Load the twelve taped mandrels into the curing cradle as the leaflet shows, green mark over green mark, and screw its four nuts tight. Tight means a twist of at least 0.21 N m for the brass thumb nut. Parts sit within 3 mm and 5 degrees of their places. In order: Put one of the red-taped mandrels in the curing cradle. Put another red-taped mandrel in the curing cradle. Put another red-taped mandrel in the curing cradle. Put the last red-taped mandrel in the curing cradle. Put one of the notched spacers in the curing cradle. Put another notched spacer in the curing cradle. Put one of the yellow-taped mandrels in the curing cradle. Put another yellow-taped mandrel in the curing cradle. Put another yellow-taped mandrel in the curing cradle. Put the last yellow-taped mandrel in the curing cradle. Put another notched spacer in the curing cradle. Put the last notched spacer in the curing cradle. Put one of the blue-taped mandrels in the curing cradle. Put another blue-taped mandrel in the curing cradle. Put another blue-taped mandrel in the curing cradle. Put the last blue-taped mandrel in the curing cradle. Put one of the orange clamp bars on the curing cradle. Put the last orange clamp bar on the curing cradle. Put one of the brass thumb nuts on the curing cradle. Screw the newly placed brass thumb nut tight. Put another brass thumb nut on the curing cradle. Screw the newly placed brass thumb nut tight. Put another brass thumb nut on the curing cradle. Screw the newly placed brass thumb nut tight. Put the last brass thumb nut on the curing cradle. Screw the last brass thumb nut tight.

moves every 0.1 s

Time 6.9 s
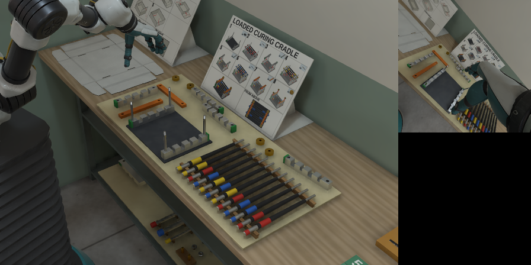C536 R455702622500600500563500578096t515488623i521606624m504606625r487607622l472604602e412625532

R498498501
Rm500498500
Ri498500500m500481499r500489501l500498501
R499498500i496500500m500456485r500458494l502476507
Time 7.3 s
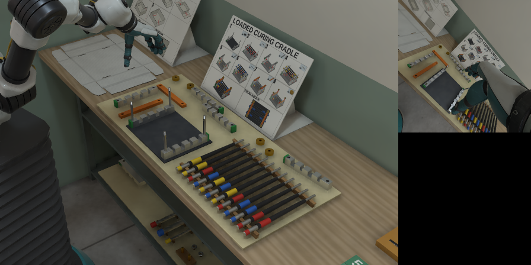C536 R455702622500600500563500578096t515488623i520606624m504594625r487599622l472602603e411625532

Ri495500500m502445462r502437467l506446496
Rm502459456r503449447l507439468
Ri498500500m502482469r502477457l505461455
Rl501489465
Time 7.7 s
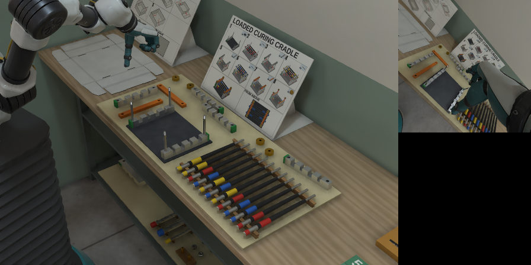C536 R455702622500600500563500578071t515488623i516605624m506544580r490540572l479537570e411625531

Rm500499494r500500496l500500486
Rm500500495r500500498l501500497
R499495501r500500498l501500498
R498488500r500500498e501493497
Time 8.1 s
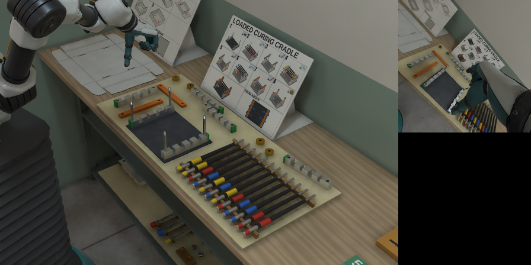C536 R455702622500600500563500578072t515488623i515605624m506543574r490540569l479538562e411625532

R497479500r500500498l500500498e502484496
R497471500500500499500r500500498e499474498
R498470500l500500499e495472502
R499471500500500500500l500501499e497475499
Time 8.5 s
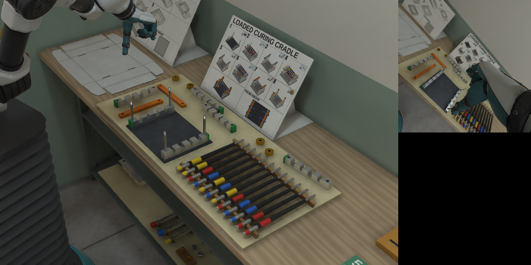C536 R454691621501600501563499578072t515488623i515605624m506543574r490539567l479538561e408614533

R499474501r500501499e502479497
R500476501e504480496
R499476501500500500500e503479496
R498479500e508482493
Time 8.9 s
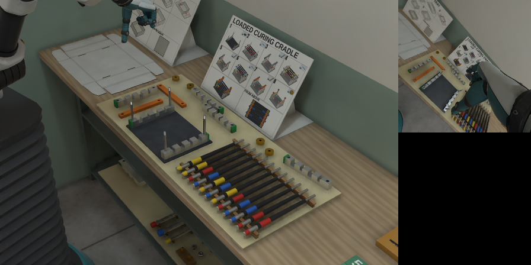C536 R455681621500600501563499578072t515488623i515605624m506543574r490540566l479539560e408604533

R497487500
R498496501500500500500
hold
hold
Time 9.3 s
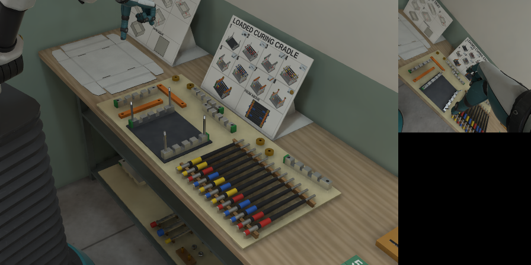C536 R454680621500600501563499578072t515488623i515605624m506543574r490540566l479539560e409601532

hold
hold
B502494500
B505483500
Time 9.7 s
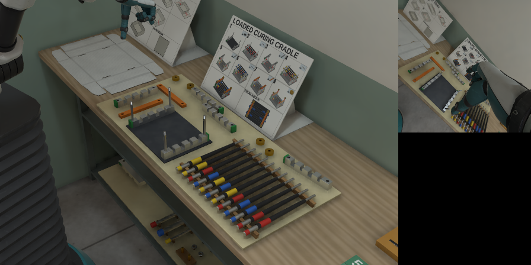C536 R455679621501600501563498578072t515488623i515605624m506543574r490540566l479539560e409601532

B510469499
B513457499
B516449499
B516449500
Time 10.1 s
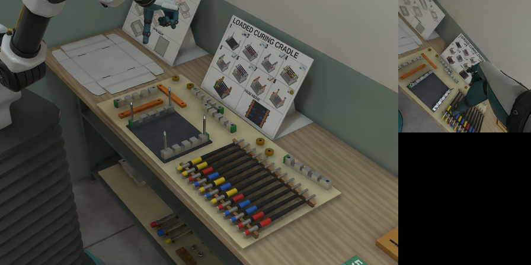C536 R474680613500600502563499578072t515488623i515605624m506543574r490540566l479539560e426602524

R498498501 B515452499
B512461499
B508474499
hold
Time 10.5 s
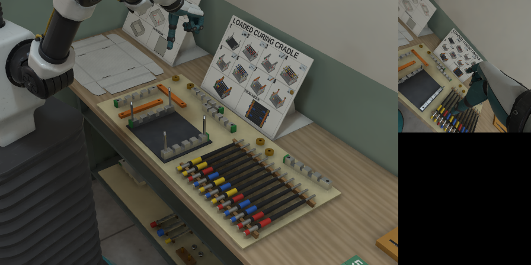C536 R488680607499600502563499577072t515488623i515605624m506543574r490540566l479539560e440600520

hold
hold
hold
hold
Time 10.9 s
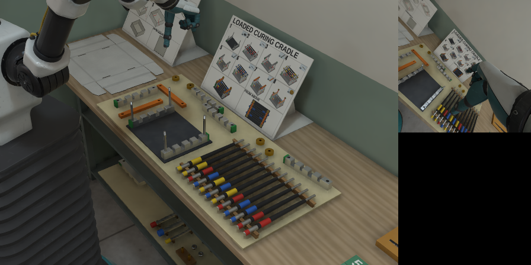C536 R486679608501600501563499577072t515488623i515605624m506543574r490540566l479539560e440600519

hold
hold
hold
hold
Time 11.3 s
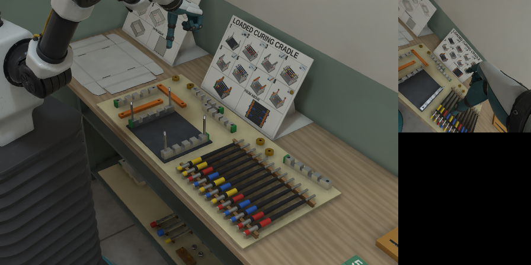C536 R487679607500600501563499577072t515488623i515605624m506543574r490540566l479539560e441601519

hold
hold
hold
R502497500
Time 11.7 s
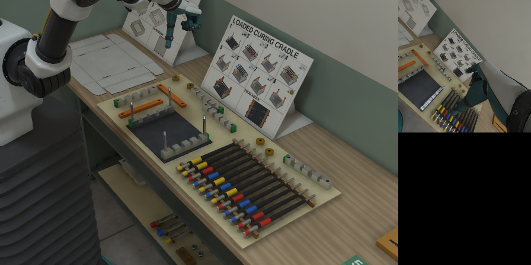C536 R487679607501600501563499577072t515488623i515605624m506543574r490540566l479539560e441601518

R504496500500499499500
R507494500500498498500
R511493499501497497500
R516491497501497496500
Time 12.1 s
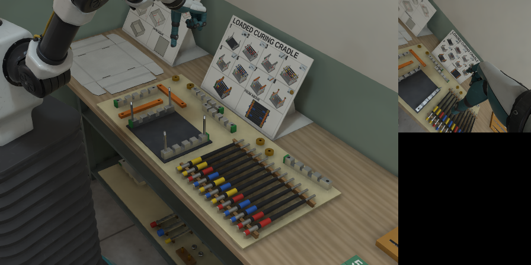C536 R491677607503600502561496579072t515488623i515605624m506543574r490540566l479539560e443603516

R520491495501496496500
R523490494501496496500
R525491492500495495500
R529491489500495494500
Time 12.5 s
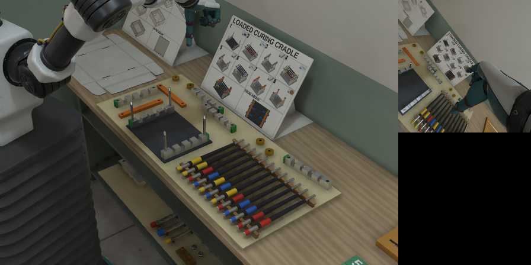C536 R502674604509599504555492583072t515488623i515605624m506543574r490540566l479539560e450610510

R532494486500495494500
R535497483499495495500
R535501481499495496500
R536505479498495496500
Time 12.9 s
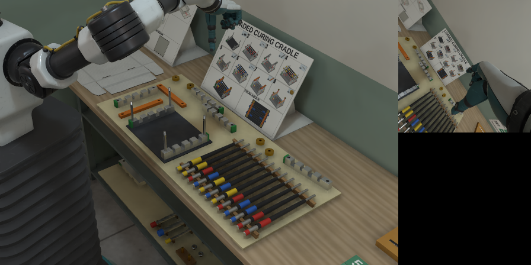C536 R517674596515599504548489587072t515488623i515606624m506543574r490540566l479539560e459623502

R537511477498495496500
R536517475497495496500
R534523474497494498500
R531529474496494499500
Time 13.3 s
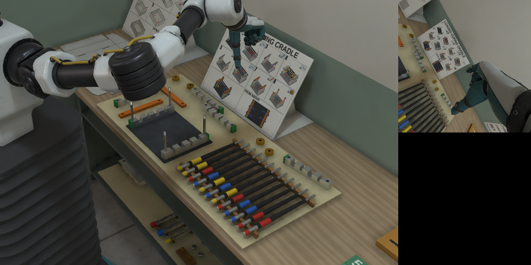C536 R532683585518598502541490591072t515488623i515606624m506543574r490540566l479539560e467643497

R528535475496493500500
R525541477496492501500
R520545479496492502500e510550503
R514548481496491502500
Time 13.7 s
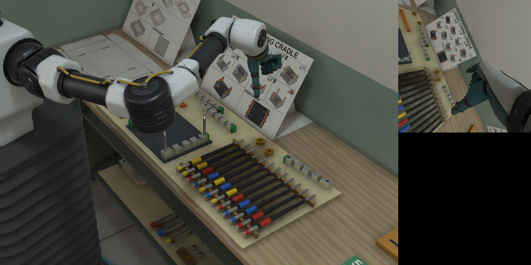C536 R542701576516599499530496595072t515488623i515606624m506543574r490540566l479539560e472662496

R509552485497490503500
R505553487497489504500
R500553491497489505500
R496552495498489505500
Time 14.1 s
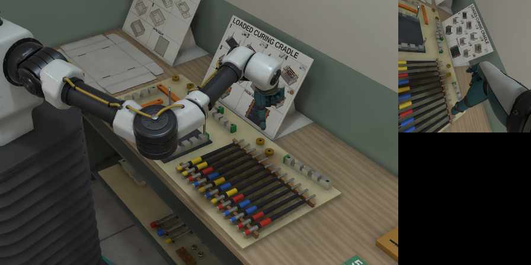C536 R544723571510599498515501599072t515488623i515606624m506543574r490540566l479539560e474683500

R493548497499489504500
R490545500500489504500
R488541502500490504500
R488535503500491504500
